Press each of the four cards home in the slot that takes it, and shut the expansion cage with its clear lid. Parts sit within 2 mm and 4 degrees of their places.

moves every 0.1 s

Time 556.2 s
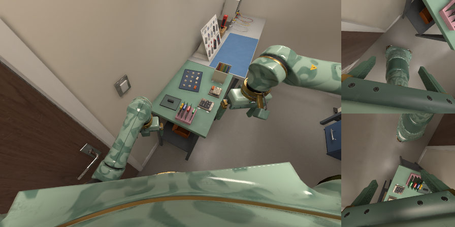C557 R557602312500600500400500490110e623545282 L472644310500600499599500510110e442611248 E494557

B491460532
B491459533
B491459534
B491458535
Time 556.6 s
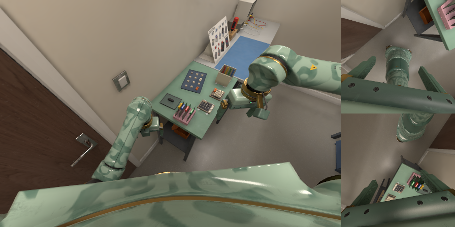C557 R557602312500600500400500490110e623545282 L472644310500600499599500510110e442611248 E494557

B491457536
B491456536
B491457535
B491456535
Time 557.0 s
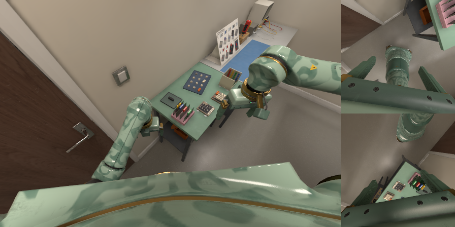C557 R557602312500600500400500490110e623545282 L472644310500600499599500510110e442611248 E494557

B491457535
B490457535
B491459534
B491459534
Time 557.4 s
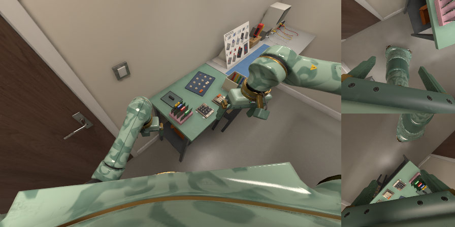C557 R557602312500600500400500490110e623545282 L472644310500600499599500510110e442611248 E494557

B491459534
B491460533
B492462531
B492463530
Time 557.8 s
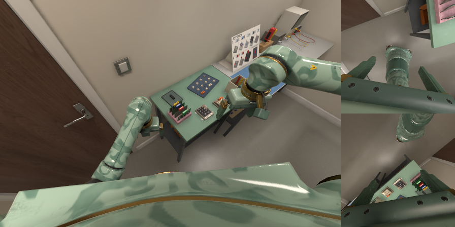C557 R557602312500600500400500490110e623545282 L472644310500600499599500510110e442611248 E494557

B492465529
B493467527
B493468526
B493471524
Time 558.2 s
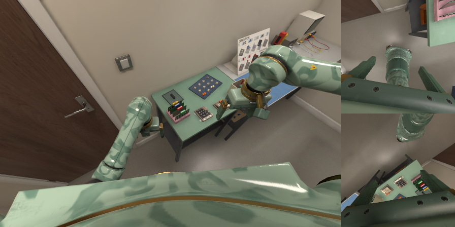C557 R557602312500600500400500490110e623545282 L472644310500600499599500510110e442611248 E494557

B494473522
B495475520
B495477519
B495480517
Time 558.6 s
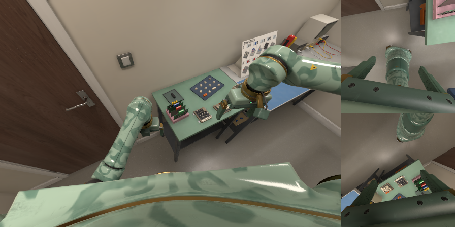C557 R557602312500600500400500490110e623545281 L472644310500600499599500510110e442611248 E494557

B496483514
B497485512
B497487510
B497490508
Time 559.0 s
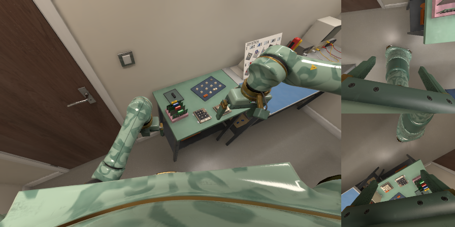C557 R557602312500600500400500490110e623545281 L472644310500600499599500510110e442611248 E494557

B498494506
B499497503
B501498503
B505494510
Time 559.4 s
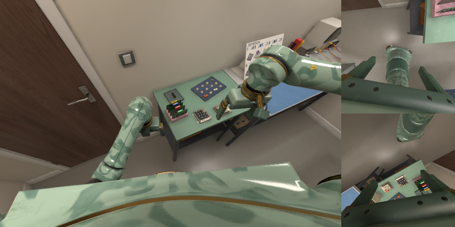C557 R557601312500600500400500490110e623545282 L472644310500600499599500510110e442611248 E494557

B511486522
B517478535
B523472545
B526468552
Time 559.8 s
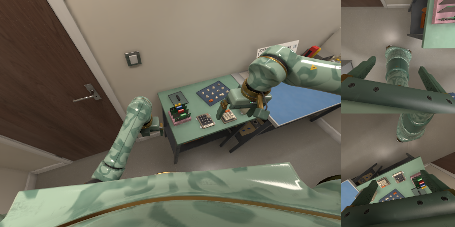C557 R557601312500600500400500490110e623545282 L472644310500600500599500510110e442611249 E494557

B528466555
B528466555
B526468552
B523472546
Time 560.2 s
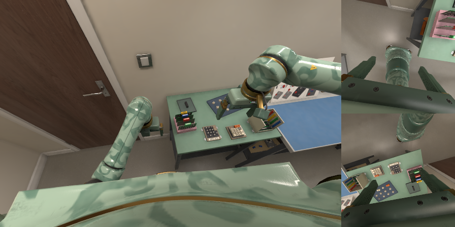C557 R557602312500600500400500490110e623545281 L472644310500600499599500510110e442611248 E494557

B518477537
B512484525
B506492512
hold
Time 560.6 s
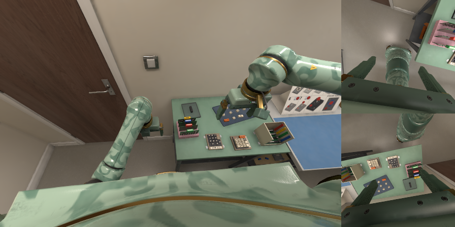C557 R557602312500600500400500490110e622545281 L472644309500600499599500511110e442611247 E494557

hold
hold
hold
hold
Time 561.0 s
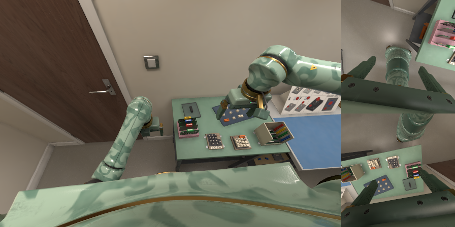C557 R557602312500600500400500490110e623545282 L472644310500600499599500510110e442611248 E494557

hold
hold
hold
R500501500 L500501500
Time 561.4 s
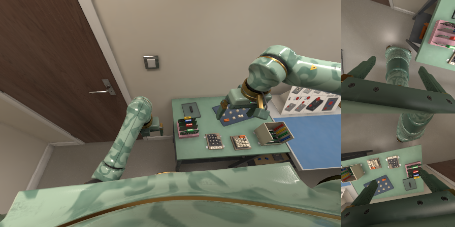C557 R557602312500600500400500490110e623545282 L472644310500600499599500510110e442611248 E494557

R500504500e500504500 L500504500e500505500
R500508500e500509500 L500508500e501510500
R500512499e500512500 L500512500e501513500
R500515499e500515500 L500515500e501516500
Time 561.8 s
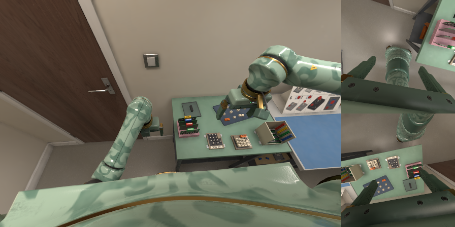C557 R557602312500600500400500490110e623545281 L472644310500600499599500510110e442611248 E494557

R500519500e500519501 L500519499e500520500
R500523500e500522501 L500523499e498522500
R500525500e500523501 L500526500e496521500
R500523500e500521501 L500524500e497520501
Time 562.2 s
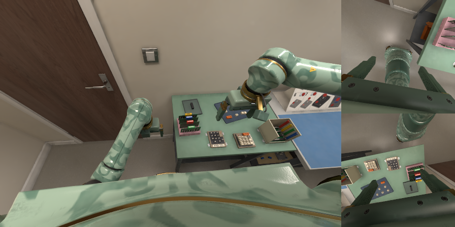C557 R557603311500600500400500490110e623546281 L472646309500600499599500510110e441611248 E494557

R500520500e500520501 L500520500e500520500
R500519499e500520501 L500519500e501520500
R500520499e500520501 L500520499e500520500
R500521500e500520501 L500520499e499520500
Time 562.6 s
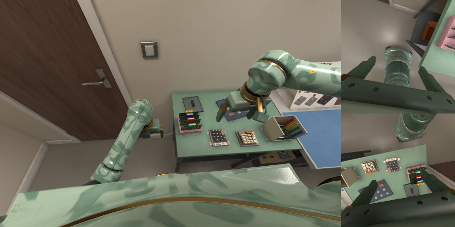C557 R557603311500600500400500490110e623546281 L472646308500600499599500510110e441612247 E494557

R499519500e500519501 L499519500e500520500
R499518500e500519501 L499518500e501520501
R500519499e500520501 L500520500e500520501
R500519499e501520501 L500520500e500520501
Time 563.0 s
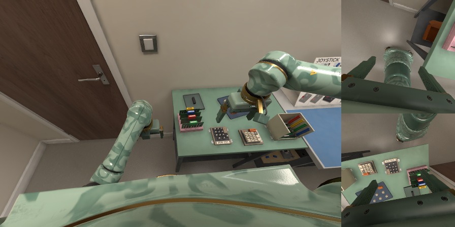C557 R557604310500600500400500490110e623546280 L472646307500600499599500510110e441612246 E494557

R500519500e500520501 L500519499e501521500
R500520500e500520502 L500520499e501521500
R500520500e500520502 L500520500e501521500
R500518500e500520502 L500518500e502520501
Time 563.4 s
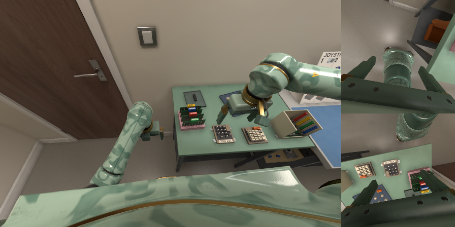C557 R558603308500600500400500490110e624546279 L472646306500600499599500510110e441612244 E494557

R500520500e500521502 L500520500e500520501
R500520499e500520502 L500520500e500520501
R500518499e501520502 L500519500e501521500
R500519500e501520502 L500519499e501521500
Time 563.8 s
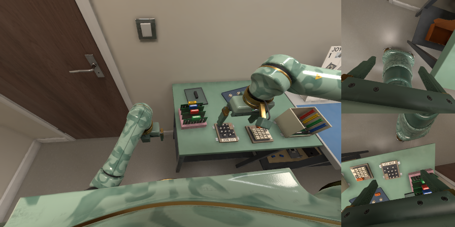C557 R558603306500600500400500490110e624546278 L472646304500600499599500510110e442612243 E494557

R500521500e500521503 L500520499e500521500
R500520500e500521503 L500520500e500521501
R500519499e501521502 L499520500e502521501
R500520499e501521502 L499520500e501521500
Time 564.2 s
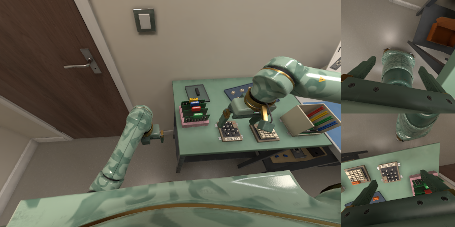C557 R558603304500600500400500490110e625546276 L473646301500600499599500510110e442613240 E494557

R500519500e500520503 L500519499e501521501
R500520500e500521503 L500520500e501521501
R499519500e501520503 L500519500e502521501
R500520499e501521503 L500520500e501521501
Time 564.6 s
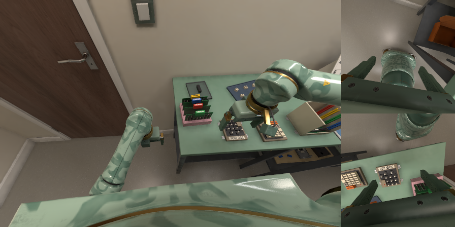C557 R558603301500600500400500490110e626546275 L473646299500600499599500510110e443613237 E494557

R500520499e501521502 L500520500e501521501
R500518500e501520503 L500518500e503521500
R500513500e501519503 L500514500e509521499
R500509499e501515502 L500510499e509516499
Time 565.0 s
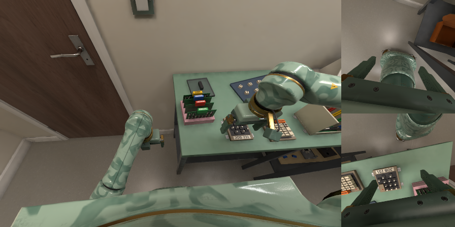C557 R559602298500600500400500490110e627546273 L473644295500600499599500510110e445613234 E494557

R500506499e500509501 L500506499e504509499
Le500502501
hold
L500500500
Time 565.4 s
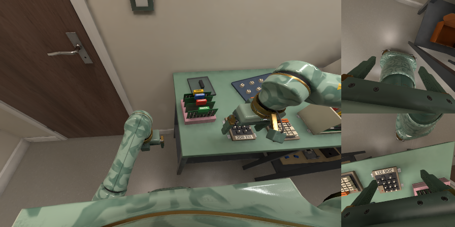C557 R559601297500600500400500490110e627545272 L473643295500600499599500510110e446613233 E494557

hold
hold
E498499
E482494
E453484
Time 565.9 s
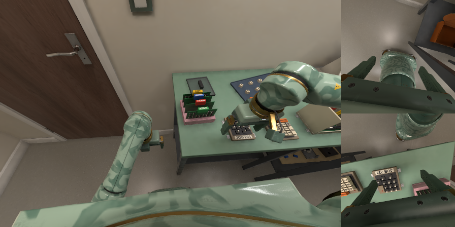C557 R558601298500600500401500488110e626546274 L472644294500600499599500512110e446613232 E493556

E420474
E395466
E387463
E399467
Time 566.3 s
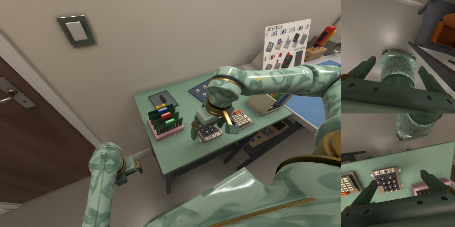C549 R527604314500600500413500451110e599548319 L450646277500600499587500550110e450616210 E470549

E428476
hold
hold
hold
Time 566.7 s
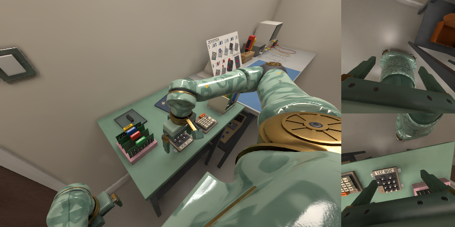C545 R506606317500600500427500431110e575550339 L439648263500600499572500569110e455618198 E457544

hold
hold
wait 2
R500490500
R498479500500500500460
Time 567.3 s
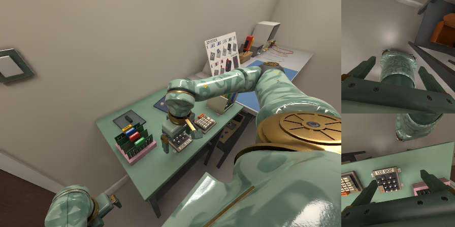C544 R505604318500600500428500431110e573550340 L439648263500600499572500570110e456618197 E456544

R492472500500500500460
R483469502499500499466
R467473505499499499500
R453481506499499499500
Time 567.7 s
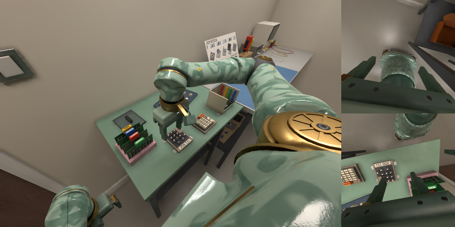C544 R499592318501600500428500430062e563546344 L439648263500600499572500570110e456618198 E456544

R445490506498499499500
R443496507499499499500
R447501507499499499500
R454504506
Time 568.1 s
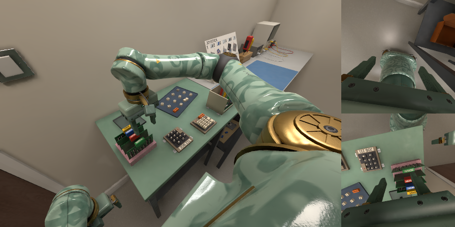C544 R473588321503600497430500429062e538545347 L439648263500600499572500570110e456618198 E456544

R467507504500499500500
R480509502
R491506501
hold
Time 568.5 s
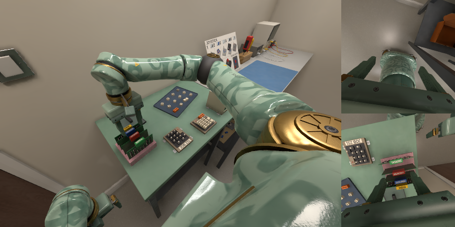C544 R462591322504600496430500428062e529546346 L439648263500600499572500570110e456618198 E456544

hold
hold
hold
R500508500
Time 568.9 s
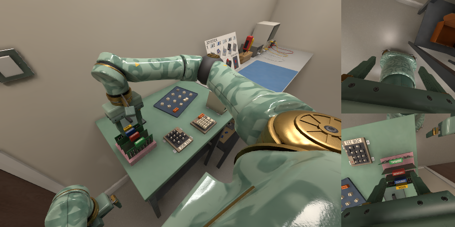C544 R462591323504600497430500428062e529546346 L439648263500600499572500570110e456618198 E456544

R500516500500501500491
R500520500
R500522499501501501500
R500519499
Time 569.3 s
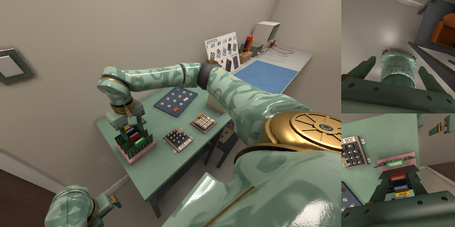C544 R462601322503600497429500429053e530551345 L439648263500600499572500570110e456618197 E456544

R500513499500500500500e500512498
R500506500e500507499
hold
hold
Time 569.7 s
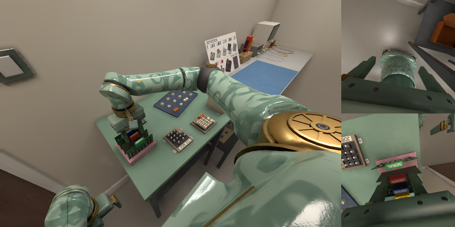C544 R462604323503600497429500429053e530554345 L439648263500600499572500570110e456618198 E456544

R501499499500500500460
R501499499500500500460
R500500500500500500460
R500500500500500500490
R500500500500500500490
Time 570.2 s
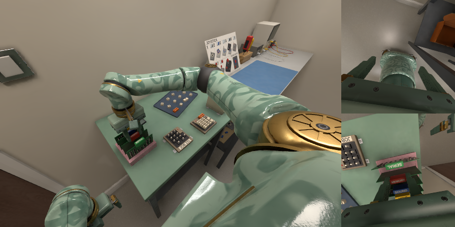C544 R462603323503600497429500429039e530554345 L439648263500600499572500570110e456618198 E456544

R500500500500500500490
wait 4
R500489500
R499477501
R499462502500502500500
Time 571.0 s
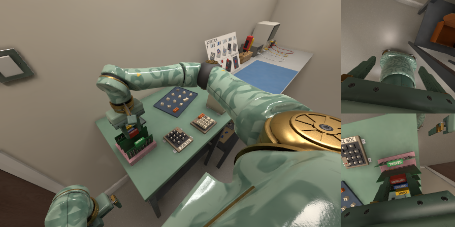C544 R462597323503600497429500430040e529551345 L439648263500600499572500570110e456618197 E456544

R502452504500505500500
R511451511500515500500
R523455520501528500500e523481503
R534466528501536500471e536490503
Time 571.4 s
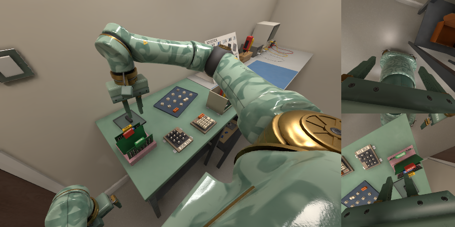C544 R469576330501600497411500455029e535540347 L439648263500600499572500570110e456618198 E456544

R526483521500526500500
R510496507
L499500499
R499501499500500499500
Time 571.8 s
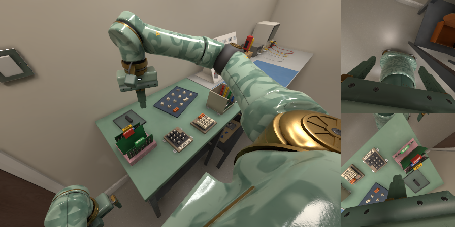C544 R474574333501600496405500470000e542539347 L439648263500600499572500570110e456618198 E456544

R501500500
R501500500500500500540
R495502498499498500540
R488506495498494498540
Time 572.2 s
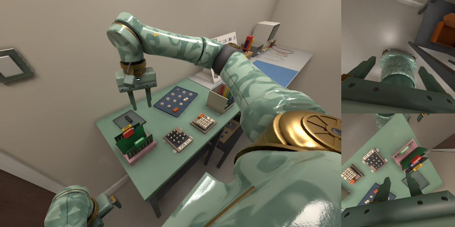C544 R472574333502600495405500467053e541539347 L439648263500600499572500570110e456618197 E456544

R479513491495487495522
R470520487492479493500
R467524485491475491500
R470526486492475490500
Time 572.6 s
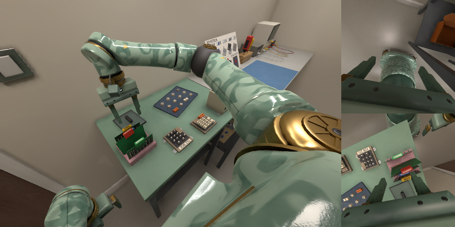C544 R461582328515598487418505443062e524539345 L439648263500600499572500570110e456618197 E456544

R479524489494481492500
R490519493497490496500e480501493
R497512496499496499500
R500504498
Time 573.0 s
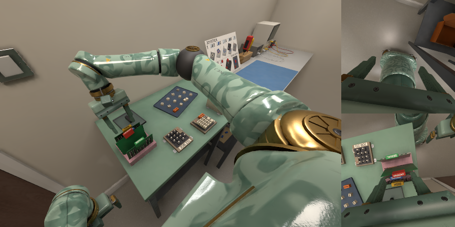C544 R455591325526596485431507428062e513539341 L439648263500600499572500570110e456618197 E456544

hold
hold
hold
R500501500
R501507499
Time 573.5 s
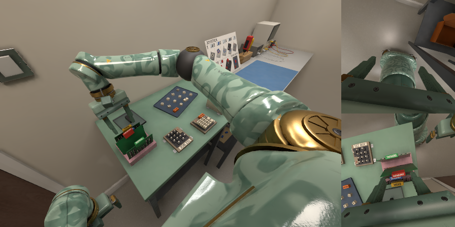C544 R455591325525596485431507428062e513540341 L439648263500600499572500570110e456618197 E456544

R502513498500500500491
R504514498
R504513498
R503510498
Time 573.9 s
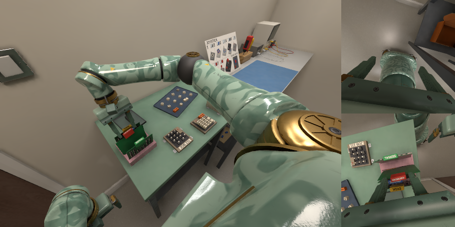C544 R456598324525596485431507428053e514544342 L439648263500600499572500570110e456618197 E456544

R502508498
hold
hold
R501499500500500500460
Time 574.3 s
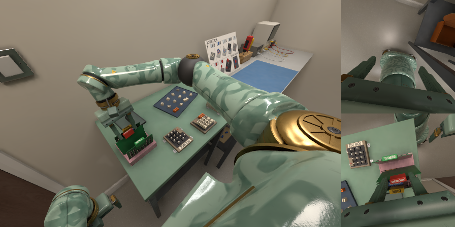C544 R457599324525596485431507428051e514545342 L439648263500600499572500570110e456618197 E456544

R501499500500500500460
R500500499500500500461
R500500499
hold
hold
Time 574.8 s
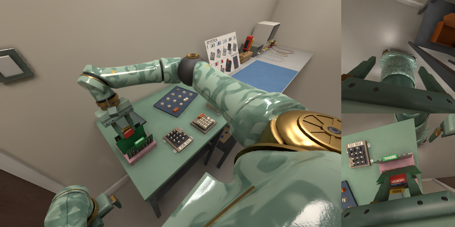C544 R457599324525596485431507428039e514545342 L439648263500600499572500570110e456618197 E456544

hold
hold
R500489500
R501477500500501500500
R502464500501502500500
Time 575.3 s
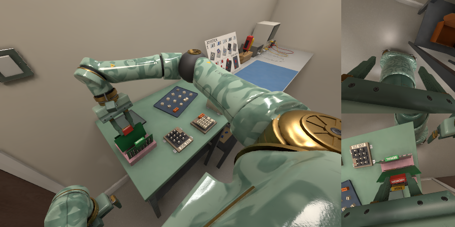C544 R457593324525596485430507429039e515542342 L439648263500600499572500570110e456618197 E456544

R504454503501505500500
R513453510500515501500
R524458518501526501500e535489509
R534470525502533502500
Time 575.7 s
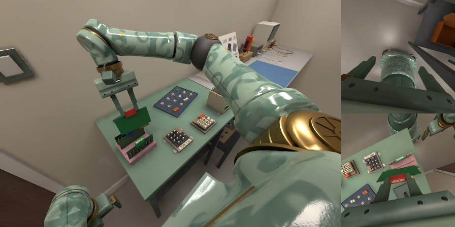C544 R464573329518597481412506452039e523533344 L439648263500600499572500570110e456618197 E456544

R540481529503537502500
R542489531503539501500
R543494533503539500500
R544498534503539500500
